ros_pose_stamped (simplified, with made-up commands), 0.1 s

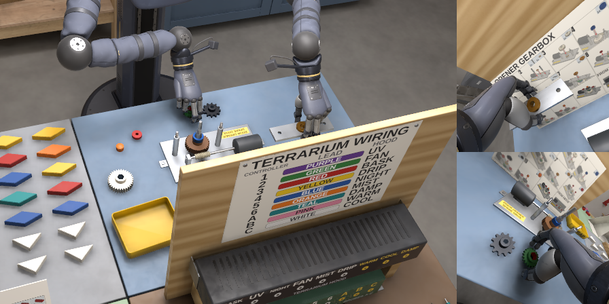R 459 -66 25, 2 0 -100, 100 -8 2, 55, tips 15 11 125, 24 82 125, 6 82 125, -10 41 64, -22 39 59. L 768 102 222, 2 0 -100, -100 7 -2, 39, tips 15 -19 124, 24 -72 126, 6 -73 126, -10 -43 56, -22 -42 51. Camera 1674 -745 1571, -52 36 -78, 43 89 13
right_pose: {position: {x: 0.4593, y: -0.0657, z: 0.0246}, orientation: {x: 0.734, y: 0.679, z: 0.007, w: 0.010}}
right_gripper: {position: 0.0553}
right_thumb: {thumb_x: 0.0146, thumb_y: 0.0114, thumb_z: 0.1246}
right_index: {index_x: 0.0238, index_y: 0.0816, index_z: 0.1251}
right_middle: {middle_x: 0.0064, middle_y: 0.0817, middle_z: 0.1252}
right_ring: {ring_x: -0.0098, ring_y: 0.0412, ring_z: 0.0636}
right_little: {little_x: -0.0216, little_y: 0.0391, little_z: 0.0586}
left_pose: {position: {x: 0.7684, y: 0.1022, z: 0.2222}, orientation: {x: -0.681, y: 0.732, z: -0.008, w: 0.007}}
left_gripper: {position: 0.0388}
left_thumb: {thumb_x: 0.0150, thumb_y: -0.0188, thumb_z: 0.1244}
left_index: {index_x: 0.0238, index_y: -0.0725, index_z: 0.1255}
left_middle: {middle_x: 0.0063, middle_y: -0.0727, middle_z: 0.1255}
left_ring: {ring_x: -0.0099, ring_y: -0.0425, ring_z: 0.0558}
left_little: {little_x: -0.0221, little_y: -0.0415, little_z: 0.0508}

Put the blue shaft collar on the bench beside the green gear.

right_pose: {position: {x: 0.4602, y: -0.0658, z: 0.0538}, orientation: {x: 0.734, y: 0.679, z: 0.008, w: 0.010}}
right_gripper: {position: 0.0554}
right_thumb: {thumb_x: 0.0147, thumb_y: 0.0109, thumb_z: 0.1246}
right_index: {index_x: 0.0238, index_y: 0.0819, index_z: 0.1251}
right_middle: {middle_x: 0.0064, middle_y: 0.0815, middle_z: 0.1252}
right_ring: {ring_x: -0.0098, ring_y: 0.0413, ring_z: 0.0644}
right_little: {little_x: -0.0214, little_y: 0.0391, little_z: 0.0599}
left_pose: {position: {x: 0.7681, y: 0.1022, z: 0.2231}, orientation: {x: -0.681, y: 0.732, z: -0.008, w: 0.007}}
left_gripper: {position: 0.0241}
left_thumb: {thumb_x: 0.0161, thumb_y: -0.0388, thumb_z: 0.1204}
left_index: {index_x: 0.0227, index_y: -0.0621, index_z: 0.1235}
left_middle: {middle_x: 0.0065, middle_y: -0.0633, middle_z: 0.1221}
left_ring: {ring_x: -0.0100, ring_y: -0.0427, ring_z: 0.0556}
left_little: {little_x: -0.0218, little_y: -0.0415, little_z: 0.0507}
